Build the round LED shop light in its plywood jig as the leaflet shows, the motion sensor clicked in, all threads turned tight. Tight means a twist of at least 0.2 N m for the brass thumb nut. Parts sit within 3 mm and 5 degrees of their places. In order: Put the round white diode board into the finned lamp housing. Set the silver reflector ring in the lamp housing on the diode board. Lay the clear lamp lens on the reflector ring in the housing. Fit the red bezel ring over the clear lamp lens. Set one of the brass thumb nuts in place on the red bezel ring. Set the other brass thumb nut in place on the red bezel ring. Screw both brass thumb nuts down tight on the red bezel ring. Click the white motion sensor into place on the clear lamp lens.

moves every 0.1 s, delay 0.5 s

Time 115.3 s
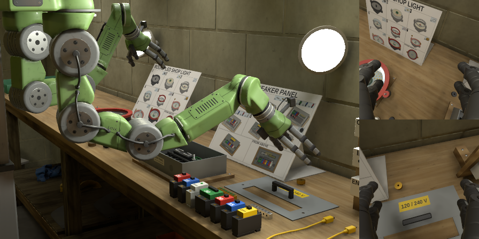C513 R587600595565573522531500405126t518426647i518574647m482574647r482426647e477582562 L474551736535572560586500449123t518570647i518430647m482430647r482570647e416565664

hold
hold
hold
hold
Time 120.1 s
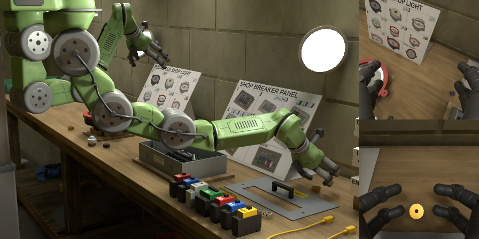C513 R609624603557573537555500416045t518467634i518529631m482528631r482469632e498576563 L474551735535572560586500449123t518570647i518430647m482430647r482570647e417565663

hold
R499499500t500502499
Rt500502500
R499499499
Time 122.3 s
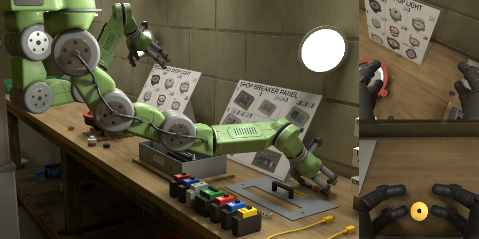C513 R609632605557573537555500416034t518475631i518525631m482525631r482475631e498577563 L475551735535572560586500449123t518570647i518430647m482430647r482570647e417565663

Rt500500499i500497498m500496498r500504498
Rt500507495i500487492m500485492r500515492
Rt500513491i500478485m500476484r500524484
Rt500514491i500479486m500474483r500526483
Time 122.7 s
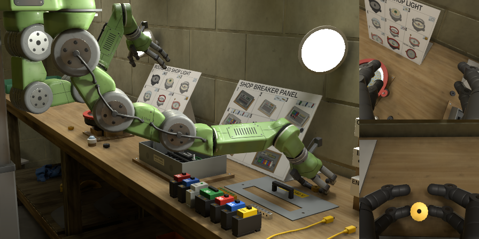C513 R609632605557573537555500416022t518481631i518519631m482519631r482480631e498577563 L475551736535572560586500449123t518570647i518430647m482430647r482570647e417565663

Rt500495504i500511507m500499501r500501501
Rm500499502r500501502
Ri500513508r500501502
Rr500503500
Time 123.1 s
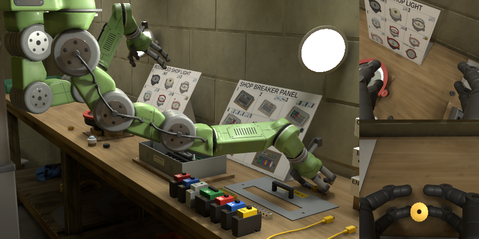C513 R609632605557573537555500416015t518483629i518514628m482518630r482482630e498577563 L475551736535572560586500449123t518570647i518430647m482430647r482570647e417565663

hold
Rm500497499r500504499
Rm500496499
R499498499r500505499
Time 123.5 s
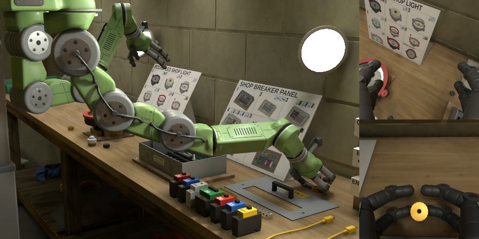C513 R609632605557573537555500416012t518485629i518513629m482519631r482481631e498577563 L475551735535572560586500449123t518570647i518430647m482430647r482570647e417565663

R499492499m500495499
R499484500m500495498r500506498
R499472500
R499465500m500494498
R499468500m500494497r500506497
R499477500m500493497
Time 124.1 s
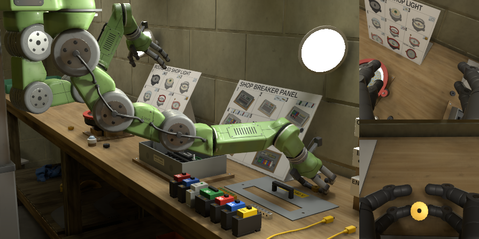C513 R608631605557573537555500416017t518483630i518516631m482519632r482481632e498577563 L475551736535572560586500449123t518570647i518430647m482430647r482570647e417565663

R499489500r500507497
Rm500493497r500507497
Rm500492496r500507496
hold
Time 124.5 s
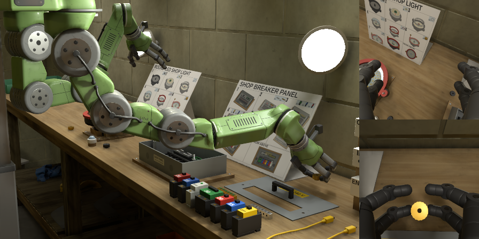C513 R609620605557573537554500416017t518483630i518516631m482519632r482482632e497576563 L475551735535572560586500449123t518570647i518430647m482430647r482570647e417565663

Rr500508496
Rm500492496r500508496 Lt500501500i500499500
Lt500502500i500498500m500498500r500502500
Rm500491496 Lt500503500i500497500m500497500r500503500
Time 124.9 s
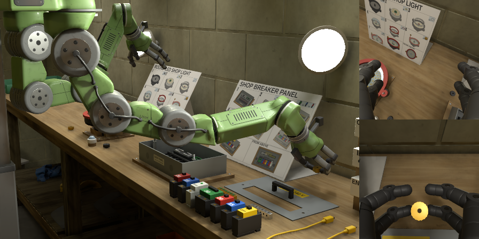C513 R609616605557573537555500416017t518483630i518516631m482519632r482482632e498574563 L475551736535572560586500449123t518570647i518430647m482430647r482570647e417565663

Rm500491495 Lt500503500i500497500m500497500r500503500
Rr500509496 Lm500498500
Rm500490495
Rr500509495
Rr500510495
R498498500
R493494503500499500500m500490495
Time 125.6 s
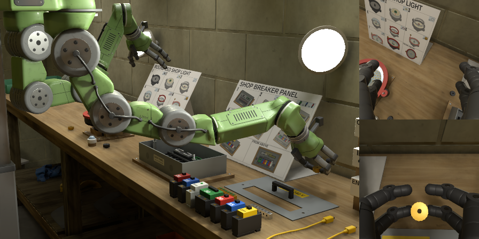C513 R609616605557573537555500416017t518483630i518516631m482518631r482482631e498574563 L475551736535572560586500449126t518573647i518427646m482427646r482573647e417565663

R486488507
R474478515500498500500m500489495
R464470521500497500500r500511495e478508506
R455468527500497500500e475510508
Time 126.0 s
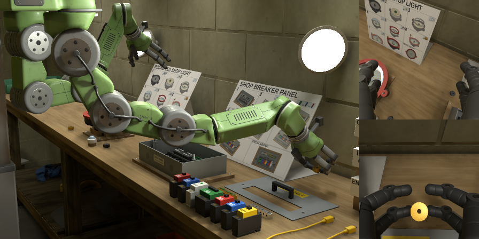C513 R609616605557573537555500416017t518483630i518516631m482518631r482482631e498574563 L475551735535572560586500449126t518574647i518426646m482426646r482574647e417565663

R450472530500497500500
R446482534500496500500
R444491535500496501500m500488495r500512495
R446497533500496501500
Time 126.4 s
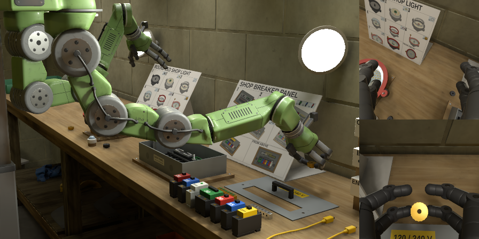C513 R605613607557573538555500417017t518483630i518516631m482518631r482482631e493575564 L475551735535572560586500449126t518574647i518426646m482426646r482574647e417565663

R452498529
R466500520500498501500
R480500512500498501500
R491500505r500513494
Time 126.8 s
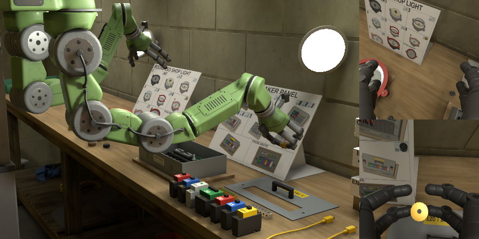C513 R583601620555573541560499420017t518483630i518516631m482518631r482482631e481580567 L474551736535572560586500449126t518574647i518426646m482426646r482574647e417565663

Rm500487494
hold
hold
Rr500513494
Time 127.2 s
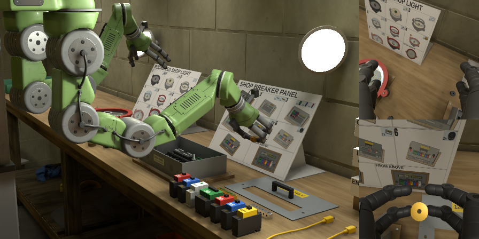C513 R564600632554573542562500422017t518483630i518516631m482518631r482482631e470583568 L474551736535572560586500449126t518574647i518426646m482426646r482574647e417565663

hold
B500501500
Rm500486494r500514494 B500502500
B499504500
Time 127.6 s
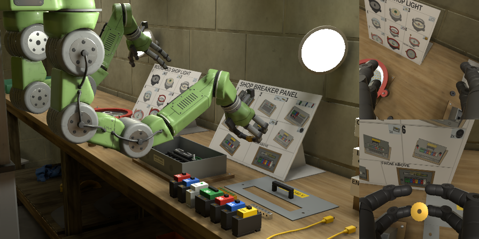C513 R562600634552574543563500423017t518483630i518516631m482518631r482482631e469583568 L475552736535572560586500449126t518574647i518426646m482426646r482574647e417565663

Rm500486493r500514493 B499506500
R498499500r500514493 B498507500
B498508500
Rm500485493 B498509500
B498510500
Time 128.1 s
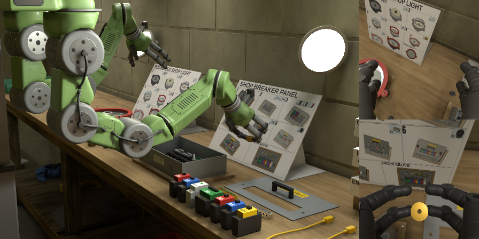C513 R562600634552574543563500423017t518483630i518516631m482518631r482482631e469583569 L474551736535572560586500449126t518574647i518426646m482426646r482574647e417565663

B498510500
Rm500485492r500515493 B498510500
B498510500
Rr500515492 B498510500
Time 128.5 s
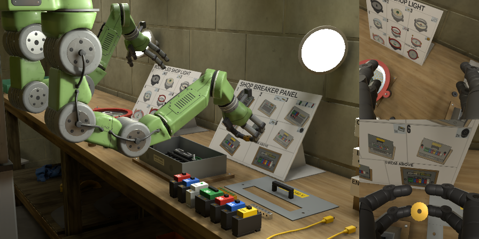C513 R560600636552574543563500423017t518483630i518516631m482518631r482482631e467583571 L472551738535572560586500449126t518574647i518426646m482426646r482574647e415565665

B498509500
B498508500
B498507500
B499506500
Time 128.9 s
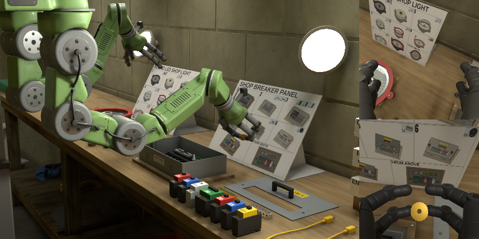C513 R557600639552574543563500423017t518483630i518516631m482518631r482482631e464583574 L469551741535572560586500449126t518574647i518426646m482426646r482574647e412565668

B499505500
Rm500484492r500516492
Rm500484491
B500501500
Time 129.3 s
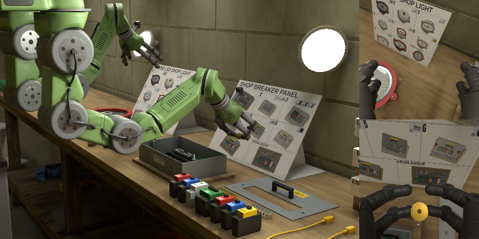C513 R554600642552574543563500423017t518483630i518516631m482518631r482482631e461583577 L467552744536572560586500449126t518574647i518426646m482426646r482574647e409565671

B500502500
Rr500516491 B499504500
Rm500484491 B499506500
B498508500
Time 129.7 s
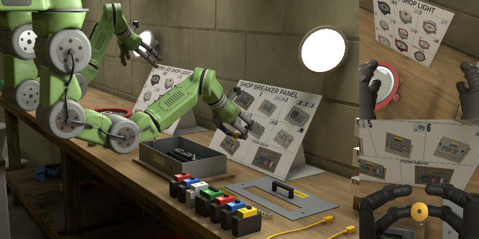C513 R553600644552574543563500423017t518483630i518516631m482518631r482482631e460583578 L465552746536572560586500449126t518574647i518426646m482426646r482574647e407565673

B498509500
B498509500
Rr500517491 B498509500
Rm500483491 B498510500
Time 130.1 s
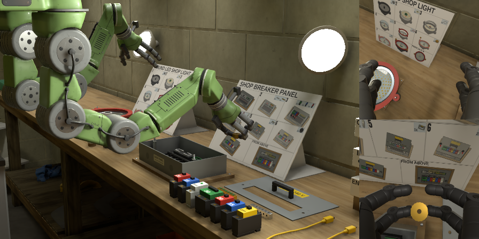C513 R553600644552574543563500423017t518483630i518516631m482517631r482482631e459583579 L465551746535572560586500449126t518574647i518426646m482426646r482574647e407565673

B498511500
B498510500
B498510500
B498509500
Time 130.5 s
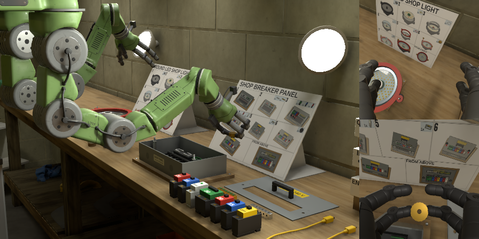C513 R550600646552574543563500423017t518483630i518516631m482517630r482482631e457583581 L462551748535572560586500449126t518574647i518426646m482426646r482574647e405565676

B498508500
B499507500
B499506500
B499504500
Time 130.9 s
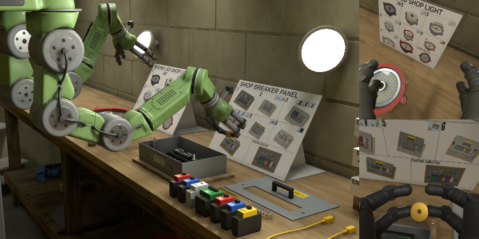C513 R547600650552574543563500423017t518483630i518516631m482517630r482482631e454583584 L459551752535572560586500449126t518574647i518426646m482426646r482574647e402565679

Rr500518491
hold
B500501500
Rm500482491 B500503500
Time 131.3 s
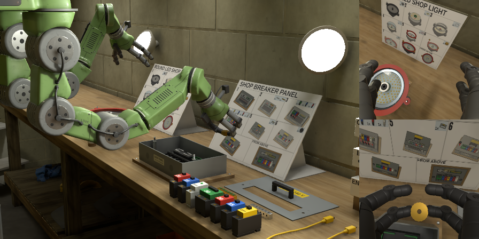C513 R545600652552574543563500423017t518483630i518516631m482517630r482482631e451583587 L457552754536572560586500449126t518574647i518426646m482426646r482574647e399565682

B499505500
B499506500
B498507500
Rm500482490r500518490 B498509500
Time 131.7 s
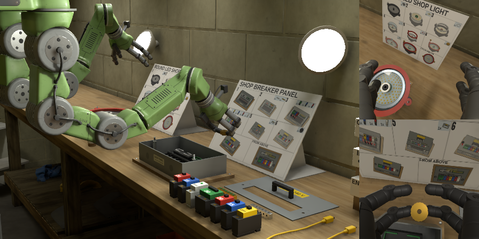C513 R544600653552574543563500423017t518483630i518516631m482517631r482482631e450583588 L456552755536572560586500449126t518574647i518426646m482426646r482574647e398565682

B498510500
B498510500
B498510500
B498510500
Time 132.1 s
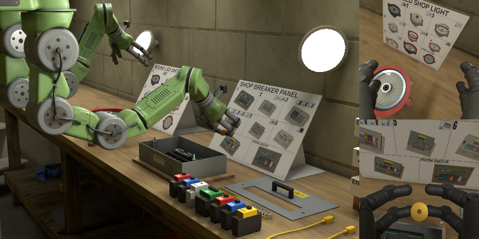C513 R543600654552574543563500423017t518483630i518516631m482517631r482482631e449583589 L455551756535572560586500449126t518574647i518426646m482426646r482574647e397565684

Rr500519490 B498510500
B498510500
B498509500
B498508500
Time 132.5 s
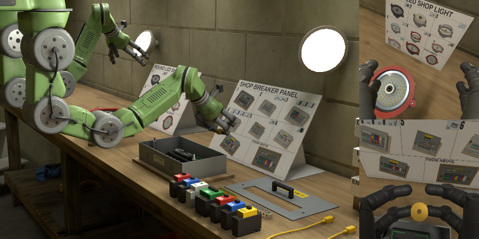C513 R540600657552573543563500423017t518483630i518516631m482517630r482482631e447583592 L453551759536572560586500449126t518574647i518426646m482426646r482574647e394565687

Rm500481490 B498506500
B499505500
B499504500
hold
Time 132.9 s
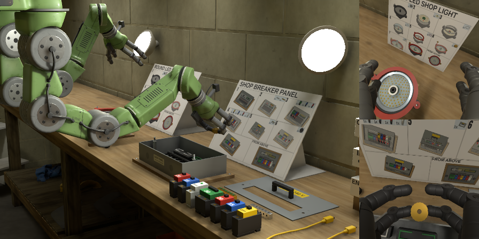C513 R537600660552574543563500423017t518483630i518516631m482517630r482483631e444583595 L450552762535572560586500449126t518574647i518426646m482426646r482574647e392565690

hold
B500501500
B500503500
B499505500
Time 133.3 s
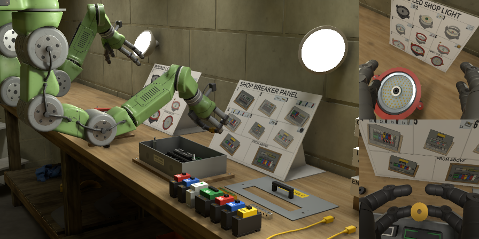C513 R535600663552574543563500423017t518483630i518516631m482517631r482483631e442583597 L447552765536572560586500449126t518574647i518426646m482426646r482574647e389565692

B499506500
B498508500
B498509500
B498509500
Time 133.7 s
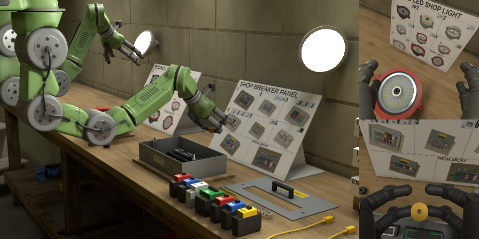C513 R534600663552574543563500423017t518483630i518516631m482517631r482483631e441583598 L447551765535572560586500449126t518574647i518426646m482426646r482574647e389565692

Rr500520490 B498510500
Rr500520489 B498510500
Rm500480489 B498510499
B498510500
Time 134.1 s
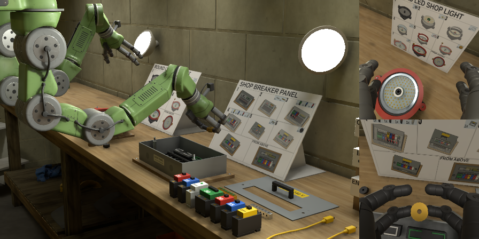C513 R533600665552574543563500423017t518483630i518516631m482517631r482483631e440583600 L445551767535572560586500449126t518574647i518426646m482426646r482574647e387565694

B498510500
B498509500
B498508500
B499507500
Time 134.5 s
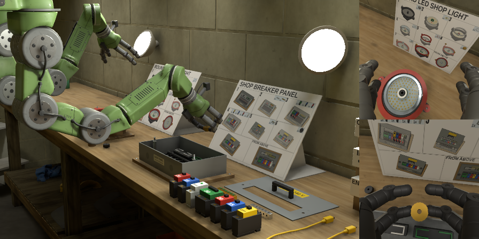C513 R530600668552574543563500423017t518483630i518516631m482518631r482483631e437583603 L442551770535572560586500449126t518574647i518426646m482426646r482574647e384565697

B499505500
B499503500
hold
B500501500
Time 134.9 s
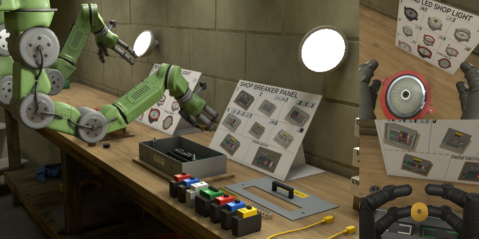C513 R527600671553574543563500423017t518483630i518516631m482518630r482483631e434583606 L439551773536572560586500449126t518574647i518426646m482426646r482574647e382565700

B500502500
B500503500
B499505500
Rm500479489 B498506500
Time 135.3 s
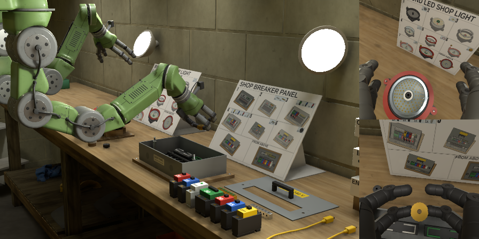C513 R525600673552574543563500423017t518483630i518516631m482518630r482483631e432583607 L438552775536572560586500449126t518574647i518426646m482426646r482574647e380565702

B498508500
B498509500
B498510500
B498510500
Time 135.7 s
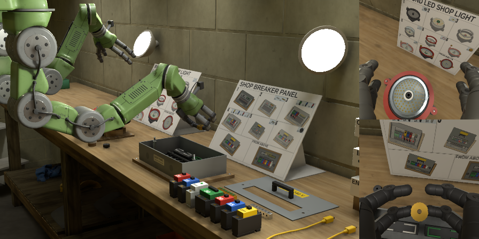C513 R525600673552574543563500423017t518483630i518516631m482518630r482483631e432583608 L438551775535572560586500449126t518574647i518426646m482426646r482574647e380565702

B498510500
B498510500
B498510500
B498509500
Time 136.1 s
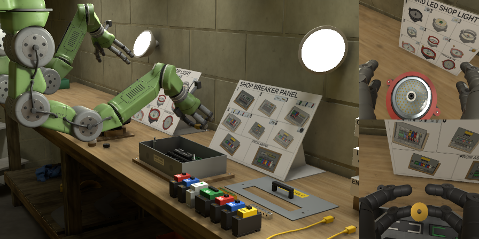C513 R523600675552573543563500423017t518483630i518516631m482517631r482483631e429583610 L435551777536572560586500449126t518574647i518426646m482426646r482574647e377565705

Rr500521489 B498509500
Rm500479488r500521488 B498508500
B499507500
B499505500
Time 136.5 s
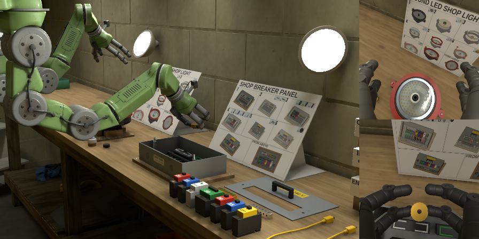C513 R520600679552574543563500423017t518483630i518516631m482517631r482483631e427583613 L432552781535572560586500449126t518574647i518426646m482426646r482574647e374565708

hold
B500501500
hold
B500502500
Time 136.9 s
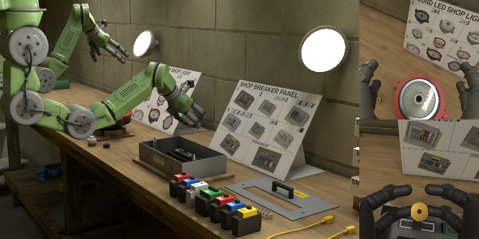C513 R517600681552574543563500423017t518483630i518516631m482517631r482483631e424583616 L429551783536572560586500449126t518574647i518426646m482426646r482574647e372565711

B499504500
B499505500
B498506500
B498508500
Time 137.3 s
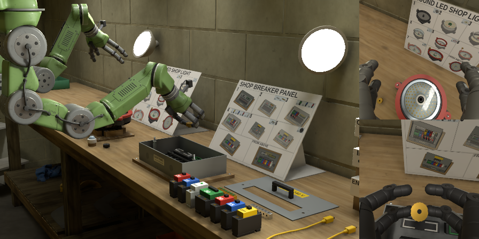C513 R516600683553574543563500423017t518483630i518516631m482517631r482483630e423583617 L428552785536572560586500449126t518574647i518426646m482426646r482574647e371565712

B498509500
B498510500
B498510500
B498510500
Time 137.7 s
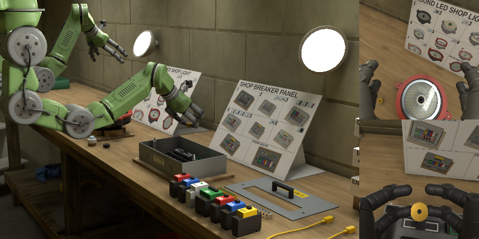C513 R515600683552574543563500423017t518483630i518516631m482517631r482483630e422583618 L428551785535572560586500449126t518574647i518426646m482426646r482574647e370565713

B498510500
B498510500
B498510500
B498509500
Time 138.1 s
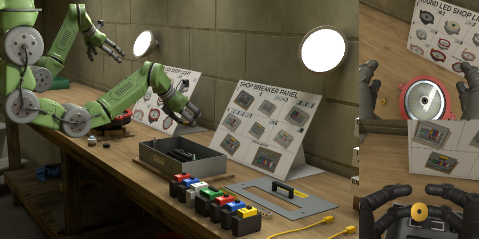C513 R513600686552573543563500423017t518483630i518516631m482517631r482483630e420583621 L425551787536572560586500449126t518574647i518426646m482426646r482574647e367565715

B498508500
B499506500
B499504500
B499503500
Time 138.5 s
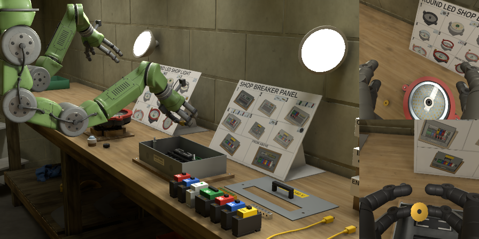C513 R510600689552574543563500423017t518483630i518516631m482517631r482483630e417583624 L422551791536572560586500449126t518574647i518426646m482426646r482574647e364565718

hold
Rm500478487r500521487
B500502500
B500504500
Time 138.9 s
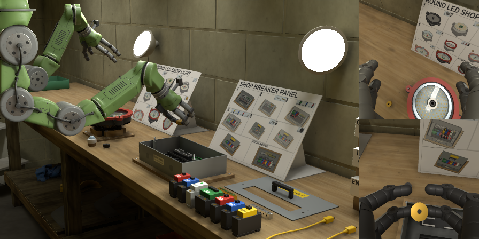C513 R507600692553574543563500423017t518483630i518516631m482517631r482483630e414583626 L420552794536572560586500449126t518574647i518426646m482426646r482574647e362565721

B499505499
B498506500
B498508500
B498510500
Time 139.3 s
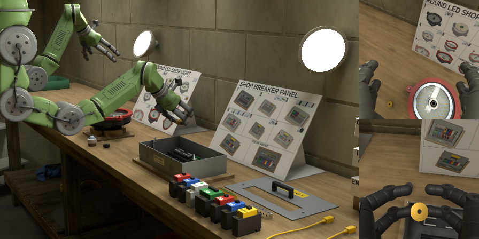C513 R507600692552574543563500423017t518483630i518516631m482517631r482483630e414583627 L419551794536572560586500449126t518574647i518426646m482426646r482574647e361565721

B498510500
B498510500
B498510500
Rr500522488 B498510500
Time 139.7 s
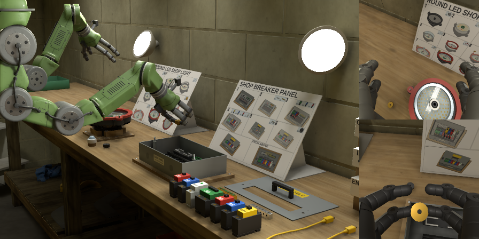C513 R506600694552574543563500423017t518483630i518516631m482517630r482483630e412583628 L418552796535572560586500449126t518574647i518426646m482426646r482574647e360565723

B498510500
B498509500
B498508500
B499507500
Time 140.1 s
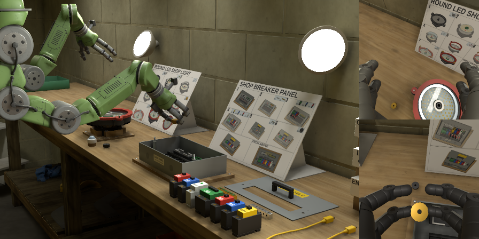C513 R503600697553573543563500423017t518483630i518516631m482517630r482483630e409583631 L415551799536572560586500449126t518574647i518426646m482426646r482574647e357565726

B499506500
B499505500
hold
hold
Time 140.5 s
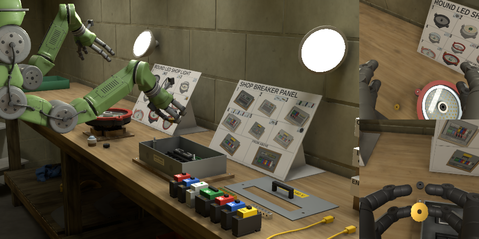C513 R500600700552574543563500423017t518483630i518516631m482517631r482483630e407583634 L412551802536572560586500449126t518574647i518426646m482426646r482574647e354565729

B500501500
B499503500
B499504500
Rm500477487 B499505500
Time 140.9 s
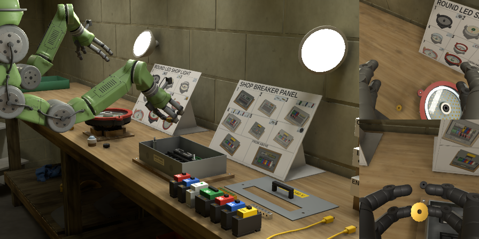C513 R498600702552574543563500423017t518483630i518516631m482517631r482483630e405583636 L410552804536572560586500449126t518574647i518426646m482426646r482574647e353565731

Rm500477486 B499507500
B498509500
B498510500
B498510500
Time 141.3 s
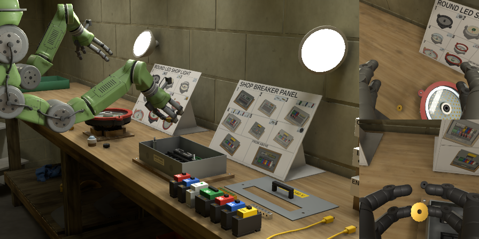C513 R498600702552574543563500423017t518483630i518516631m482517631r482483630e404583637 L410551804536572560586500449126t518574647i518426646m482426646r482574647e352565732

Rr500522489 B498510500
B498510500
B498510500
Rr500522488 B498510500
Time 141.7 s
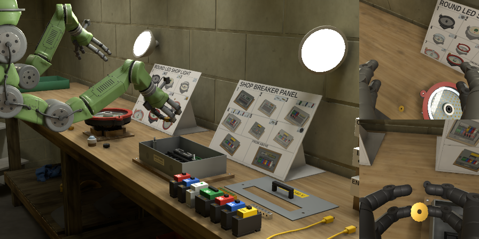C513 R496600704552574543563500423017t518483630i518516631m482517630r482483630e402583639 L408551806536572560586500449126t518574647i518426646m482426646r482574647e350565734

B498509500
Rr500522487 B498508500
B498507500
B499505500
